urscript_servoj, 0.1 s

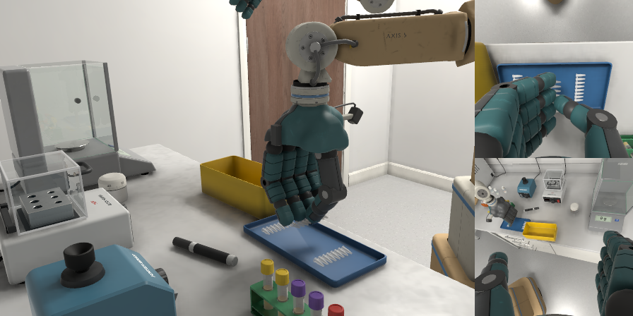R joints 58 12 79 52 -101 69, 674 -15 464, 24 63 -73, 84 -51 -16, 156, tips 0 -96 181, 43 93 184, 14 93 184, -14 93 184, -43 93 184. L joints 26 36 59 34 -88 -56, 532 515 74, 1 0 -100, -70 71 -1, 0, tips 0 14 178, 43 -7 182, 14 -7 182, -14 -7 182, -43 -7 182. Torso joints 630. Camera 503 1193 366, 21 -94 -28, -98 -20 -5
servoj([1.0110, 0.2142, 1.3811, 0.9156, -1.7609, 1.2063]) # right
rq_move(0) # right
set_thumb([0.000, -0.096, 0.181]) # right
set_index([0.043, 0.093, 0.184]) # right
set_middle([0.014, 0.093, 0.184]) # right
set_ring([-0.014, 0.093, 0.184]) # right
set_little([-0.043, 0.093, 0.184]) # right
servoj([0.4548, 0.6349, 1.0270, 0.6006, -1.5413, -0.9731]) # left
rq_move(255) # left
set_thumb([0.000, 0.014, 0.178]) # left
set_index([0.043, -0.007, 0.182]) # left
set_middle([0.014, -0.007, 0.182]) # left
set_ring([-0.014, -0.007, 0.182]) # left
set_little([-0.043, -0.007, 0.182]) # left
set_torso([0.630])

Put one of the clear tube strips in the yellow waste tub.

servoj([1.0107, 0.2146, 1.3822, 0.9160, -1.7613, 1.2067]) # right
servoj([0.4583, 0.6328, 1.0306, 0.5983, -1.5471, -0.9692]) # left
set_thumb([0.000, 0.004, 0.174]) # left
set_index([0.043, -0.004, 0.181]) # left
set_middle([0.014, -0.004, 0.181]) # left
set_ring([-0.014, -0.004, 0.181]) # left
set_little([-0.043, -0.004, 0.181]) # left
